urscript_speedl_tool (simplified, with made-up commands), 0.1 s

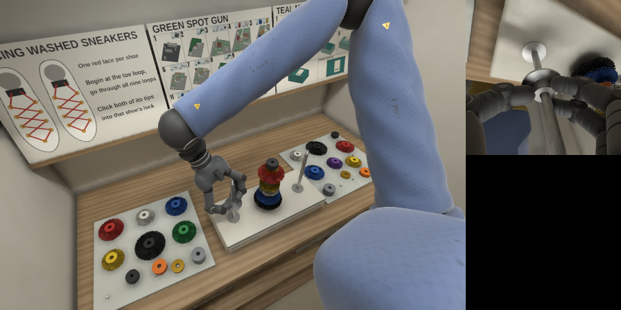R -13 599 425, 45 89 -12, 63 -22 74, 16, tips 0 -21 158, 15 18 160, -15 16 160. Base. Camera 1542, -2 68 73, 100 2 0

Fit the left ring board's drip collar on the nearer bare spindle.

speedl(in_tool([0.078, -0.038, 0.166, 0.00, 0.00, 0.00]), a=5)
rq_move(253)
set_thumb([0.000, 0.000, 0.000])
set_index([0.000, 0.000, 0.000])
set_middle([0.000, 0.000, 0.000])
set_base([0.000, 0.001, 0.01])
